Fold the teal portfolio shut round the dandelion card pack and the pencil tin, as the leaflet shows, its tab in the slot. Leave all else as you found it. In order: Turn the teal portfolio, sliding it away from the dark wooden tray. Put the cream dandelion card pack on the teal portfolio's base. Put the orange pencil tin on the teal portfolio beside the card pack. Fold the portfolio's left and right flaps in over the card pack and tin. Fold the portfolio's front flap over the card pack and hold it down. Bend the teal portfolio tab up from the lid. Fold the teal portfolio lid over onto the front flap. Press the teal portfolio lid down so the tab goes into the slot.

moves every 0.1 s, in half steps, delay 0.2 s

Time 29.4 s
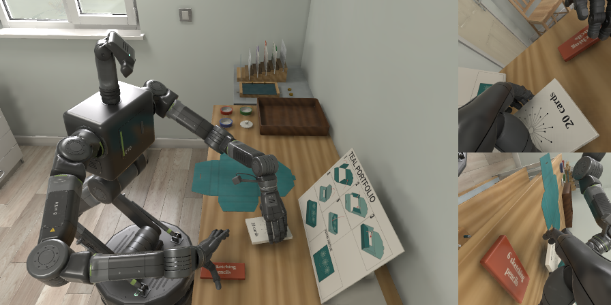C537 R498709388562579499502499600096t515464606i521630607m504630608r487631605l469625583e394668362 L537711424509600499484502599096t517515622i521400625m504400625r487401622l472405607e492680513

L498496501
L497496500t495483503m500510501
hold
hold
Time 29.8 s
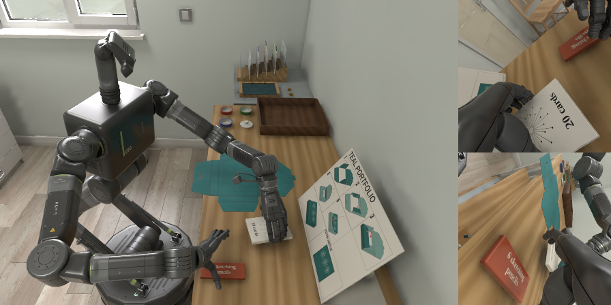C537 R498710388561579499502499600096t515464606i521630607m504630608r487631605l469625583e394668362 L537711424509600499484502599096t517515622i521400625m504400625r488401622l472405607e492680513

hold
L485496552500502500500
L471496600500504500500
L464500634500506500500
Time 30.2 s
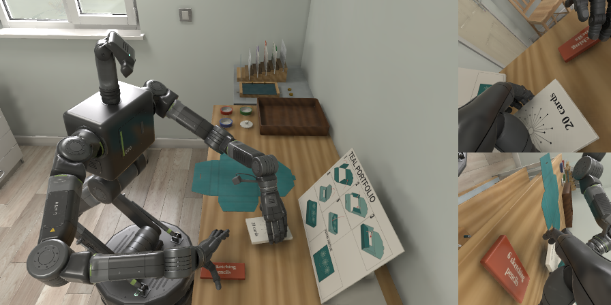C537 R498710388561579499502499600096t515464606i521630607m504630608r487631605l469625583e394668362 L537711424509600499484502599096t515516622i521400625m504400625r488401622l472405607e492680513

L461498639498508501500t497484503
L459498640501508502500
L461498639501508502500
L459500640501508502500
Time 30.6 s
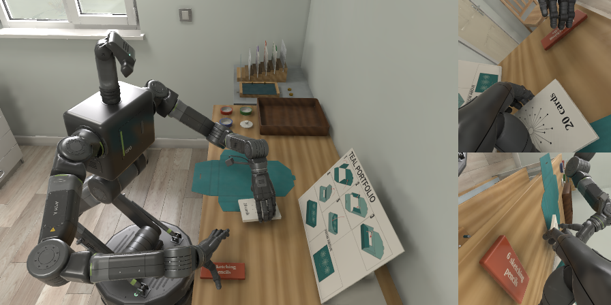C537 R498709388562579499502499600096t515464606i521630607m504630608r487631605l469625583e394668362 L530711450510600498489503599096t515516622i521401625m504401625r488401622l472405607e492690536

L459500643501508502500
L457498644501508502500
L460498642501508502500
L459500643501508502500
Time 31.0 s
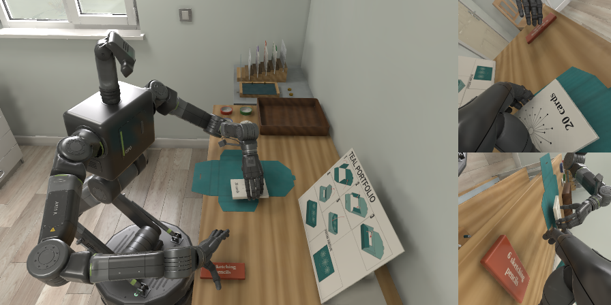C537 R498710388561579499502499600096t515464606i521630607m504630608r487631605l469625583e394668362 L522711477510600498494503600096t515516622i521401625m504401625r488401622l472405607e487695562

L461502636501508502500
L469514607501506502500
R498498501 L480526569501504502500
L488532534
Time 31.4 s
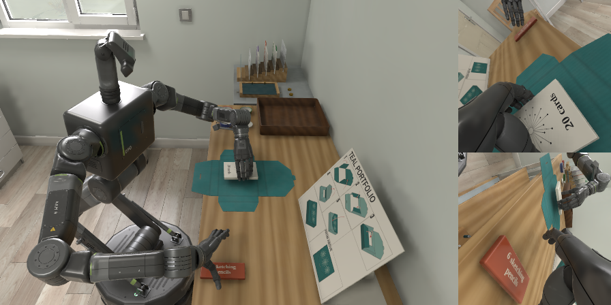C537 R498709388561579499502499600096t515464606i521630607m504630608r487631605l469625583e394668362 L514712504509600497499503600096t515516622i521401625m504401625r488401622l472405607e475691588

L495526514
L500514503
hold
L497500500t498485503i499515502r500507501
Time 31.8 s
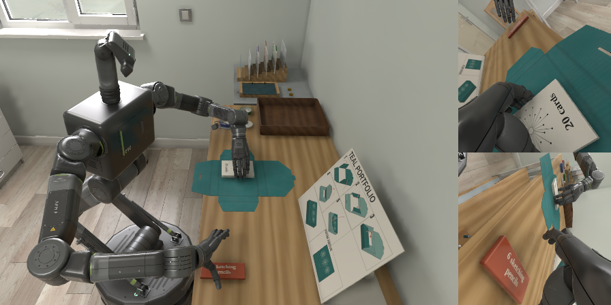C537 R498710388561579499502499600096t515464606i521630607m504630608r487631605l469625583e394668362 L513718511509600497500503600096t515516622i521401625m504401625r488401622l472405607e468688597

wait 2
Rt501501501i500499501m500499501
Rt501505505i498494506m500485506r500491505l500499502
Rt503512511i496485512m500442502r500456510l502479517
Rt501518514i495478515m502421478r501419488l505442519
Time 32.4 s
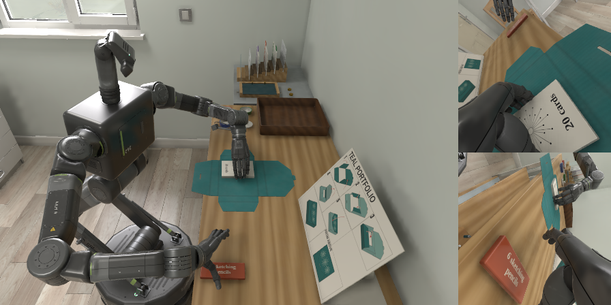C537 R498710388561579499502499600096t515464606i521630607m504630608r487631605l469625583e394668362 L513718511509600498501502600096t515516621i521401625m504401625r487401622l472405607e469688597

Rt500519512i496481511m502434462r502423465l509419491
Rt501513507m503468467r505454456l507436462
Rt499507503m501491484l507469460
Rm500498494
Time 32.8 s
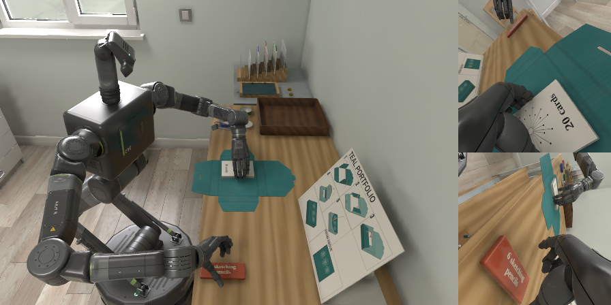C537 R498710388561579499502499600086t516480620i516610622m505553593r487553598l472570603e394668362 L513718511509600498501502600096t515516621i521401625m504401625r487401622l472405607e469688597

Rm500499496r500499494l501499494
Rr500500498l500500498
Rr500500498l500500498
Rr500500498l500500498
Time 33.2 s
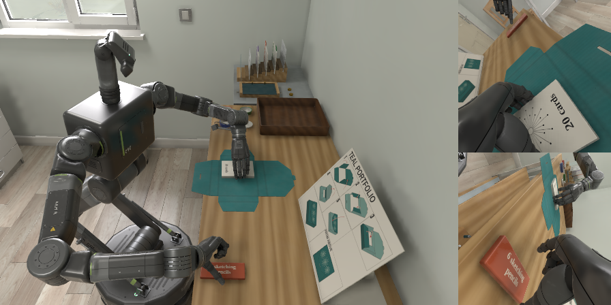C537 R498710388561579499502499600073t516487623i515606623m506544575r490540569l479538563e394668362 L513718511509600498501502600096t515516621i521401625m504401625r487401622l472405607e469688597

hold
Rl500500499
R498498501t500503501i500494502l500501499 Lt499486503i500513502m500508500r500506501
R497510502t500508501i500486502 L498500501t500494501i500505501m500503500r500502501
R495526504t500512501i500483501 L498502501t500501500i500499500m500499500r500499500
R495536504t500512500i500487500 Lt500501499i500499500m500499500r500499500l500499499
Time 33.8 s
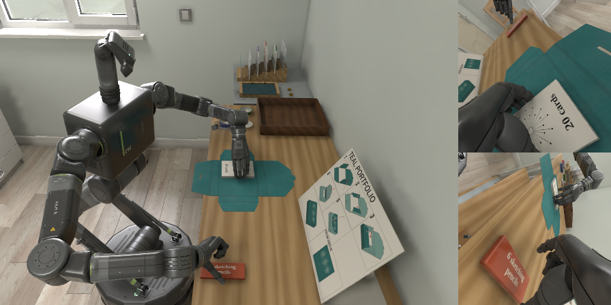C537 R498710388561579499502499600069t515489623i515603624m506544574r490540566l479539560e394668362 L513718511509600498501502600096t515516621i521401625m504401625r487401622l472405607e469688597

R498534504t500512500i500489500 L500498500t500502499i500498500m500498500r500498500l500498499
R498524504t499513500i499488500 L500476503t500501499i500498500m500497500r500498500l500497499
R498516501t500514500i500489500 L500446503497500500500t500503497i500496499m500495500r500495500l499494497
R497508500t500512500i500495500 L502432516490502500500t500507496i500487494m500486495r500486495l500489494
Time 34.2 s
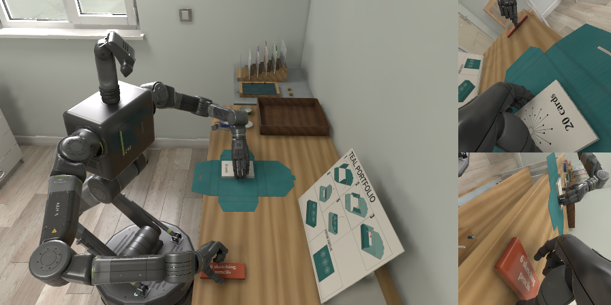C537 R497717389561579499502499600045t516504624i515585625m506544574r490540566l478539560e394671363 L513718511508600498500502600096t515520620i521398625m504399625r487399622l473406607e468688597

Rt500501500i500498500 L504440535481502502500t500504497i500488494l500487492
Rt501507500i501489499m500500498r500501498l500500498 L505458559466502506500t500501500
Rt502515499i502481497m500500497r500500497l501500497 L507468578455502504500t500497501l499492494
Rt503520497i503478495m500500497 L510474588448502505500
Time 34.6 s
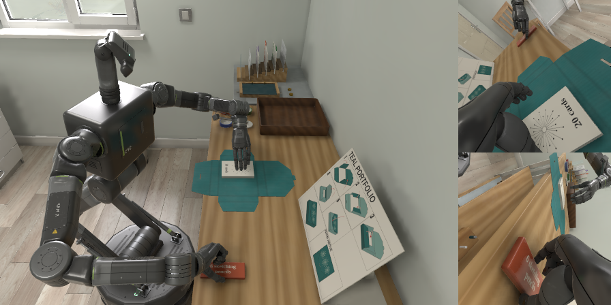C537 R497718389562579499502499600035t514511624i515579625m506544574r490540566l478539560e394672363 L513706515508599489501511599096t515525616i521387620m503386621r487386618l473394601e468684600

Rt503524496i503477495m500500497r500500497l501501497 L511476590449502506500t500498500
Rt502524496m500500497r500500497 L513480589449500506500
Rm500500497l500500498 L511480590448502505500
Rm500500497r500500497l500500498 L510482588448502505500l500500501
